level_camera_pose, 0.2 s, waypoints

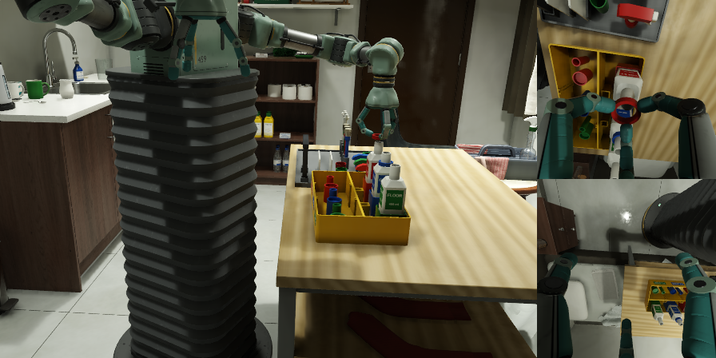R -125 87 923, 0 100 0, 50 0 87, 142, tips 0 -82 147, 71 41 147, -71 41 147. L 332 322 1373, 0 100 0, 82 0 57, 34, tips 0 25 132, 22 -13 132, -22 -13 132. Base. Camera 525, 0 31 95, 100 -1 0
R469522481500600500550500587142t500500500i500500500m500500500 L583580593500600500582500557034t500500500i500500500m500500500 B500500500

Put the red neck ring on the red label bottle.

L583584593500600500582500557019t500492496i488506493m512507493
